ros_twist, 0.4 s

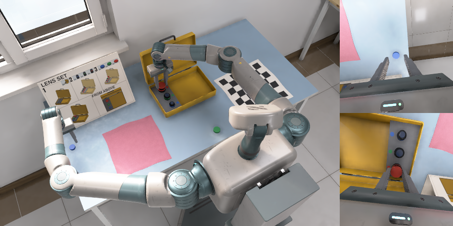R 736 -5 78, 0 0 -100, 1 100 0, 41. L 653 563 55, 0 0 -100, 0 100 0, 55. Base. Camera -233 425 1432, 49 -24 -84, -48 -88 -3

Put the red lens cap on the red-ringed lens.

right_twist: {linear: {x: -0.001, y: 0.001, z: -0.018}, angular: {x: 0.01, y: 0.00, z: 0.02}}
right_gripper: {position: 0.029}
left_twist: {linear: {x: 0.001, y: 0.000, z: -0.001}, angular: {x: 0.00, y: 0.00, z: 0.00}}
left_gripper: {position: 0.055}
cmd_vel: {linear: {x: 0.000, y: 0.000}, angular: {z: 0.000}}
